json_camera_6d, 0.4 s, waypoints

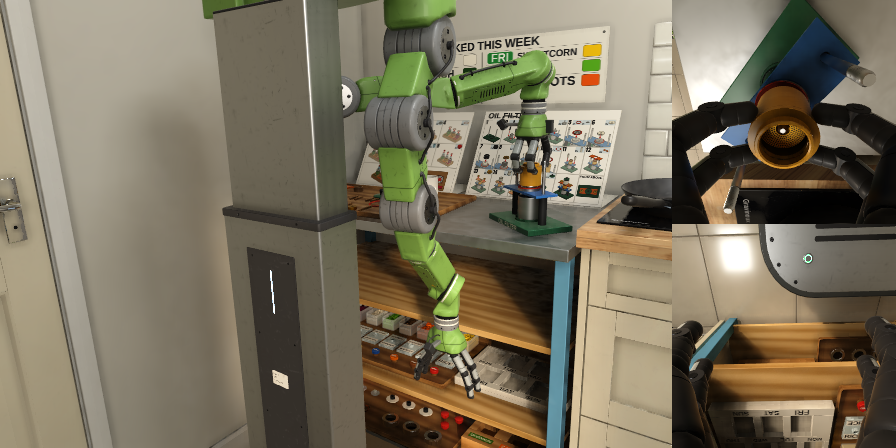R 276 392 1345, 6 97 25, -76 -12 63, 126, tips 18 -74 147, 18 74 147, -18 74 147, -18 -74 147. L 496 -129 1369, 5 96 26, 64 -24 73, 38, tips 18 27 131, 18 -27 130, -18 -26 130, -18 26 130. Base. Camera 1247, -6 -97 -25
{"right": {"position": [0.276, 0.392, 1.345], "rotation": [-0.642, 0.227, -0.732, -0.765, -0.121, 0.633], "gripper": 0.126, "thumb": [0.018, -0.074, 0.147], "index": [0.018, 0.074, 0.147], "middle": [-0.018, 0.074, 0.147], "ring": [-0.018, -0.074, 0.147]}, "left": {"position": [0.496, -0.129, 1.369], "rotation": [-0.767, -0.130, 0.629, 0.640, -0.236, 0.731], "gripper": 0.038, "thumb": [0.018, 0.027, 0.131], "index": [0.018, -0.027, 0.130], "middle": [-0.018, -0.026, 0.130], "ring": [-0.018, 0.026, 0.130]}, "base": [0.000, 0.000, 0.000]}

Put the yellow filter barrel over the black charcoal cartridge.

{"right": {"position": [0.276, 0.392, 1.345], "rotation": [-0.642, 0.228, -0.732, -0.764, -0.120, 0.633], "gripper": 0.126, "thumb": [0.018, -0.074, 0.147], "index": [0.018, 0.074, 0.147], "middle": [-0.018, 0.074, 0.147], "ring": [-0.018, -0.074, 0.147]}, "left": {"position": [0.496, -0.124, 1.371], "rotation": [-0.767, -0.125, 0.630, 0.639, -0.243, 0.730], "gripper": 0.023, "thumb": [0.018, 0.027, 0.130], "index": [0.018, -0.026, 0.130], "middle": [-0.018, -0.025, 0.130], "ring": [-0.018, 0.025, 0.130]}, "base": [0.000, 0.000, 0.000]}
